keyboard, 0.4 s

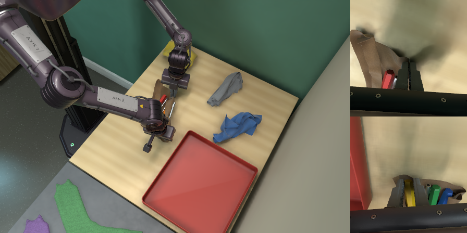R -26 1135 533, 11 98 18, -94 5 33, 17. L 17 1140 743, -8 99 -12, 97 4 -25, 2. Base. Camera 1957, 2 88 48, 100 -2 0

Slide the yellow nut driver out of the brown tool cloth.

R> x17 L> d7 r10 x2
